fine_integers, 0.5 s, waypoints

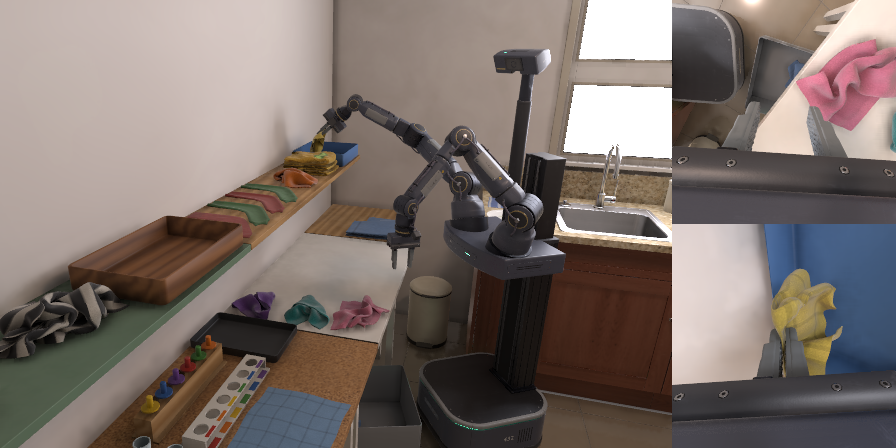R 592 -659 1303, 63 -39 -67, -57 35 -74, 3. L 473 103 942, 0 0 -100, 100 0 0, 49. Base. Camera 1161 1620 1670, -26 -91 -33, -96 27 1
59189,-65880,130329,-12468,22330,-9967,340,47325,10250,94218,22249,22155,36,4867,0,0,0

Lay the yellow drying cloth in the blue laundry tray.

60999,-66881,127938,-12371,22174,-10137,0,47337,10249,94213,22243,22150,23,4867,0,0,4
